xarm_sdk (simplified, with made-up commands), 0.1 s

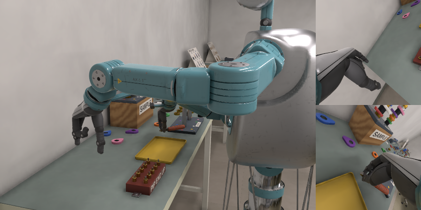R 462 -191 46, -3 -3 -100, 52 -86 1, 4, tips 15 37 124, 23 55 125, 3 56 125. L 461 455 207, 0 0 -100, -95 32 0, 51, tips 15 -1 125, 15 -92 125, 6 -44 74. Base. Camera 30 1143 517, 32 -92 -25, -95 -33 0
right.set_servo_cartesian([462.2, -191.5, 46.3, 179.2, 2.3, 31.1])
right.set_gripper_position(34)
right.move_thumb(15.3, 36.7, 124.3)
right.move_index(22.8, 54.8, 125.2)
right.move_middle(3.3, 56.2, 124.9)
left.set_servo_cartesian([460.5, 454.7, 207.0, 179.8, -0.1, -108.7])
left.set_gripper_position(455)
left.move_thumb(15.2, -1.5, 124.6)
left.move_index(15.1, -92.0, 125.3)
left.move_middle(6.2, -43.6, 74.2)
base.move(0.0, 0.0, 0.0)

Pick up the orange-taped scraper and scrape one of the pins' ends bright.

right.set_servo_cartesian([456.6, -162.4, 57.5, 179.2, 8.4, 45.1])
right.set_gripper_position(0)
right.move_thumb(19.6, 70.3, 107.7)
right.move_index(18.8, 32.7, 114.2)
right.move_middle(4.6, 45.8, 119.5)
left.set_servo_cartesian([460.6, 454.9, 206.9, 179.8, -0.1, -108.7])
left.set_gripper_position(453)
left.move_thumb(15.3, -1.5, 124.6)
left.move_middle(6.2, -43.6, 74.3)
base.move(-0.2, 0.0, 0.0)
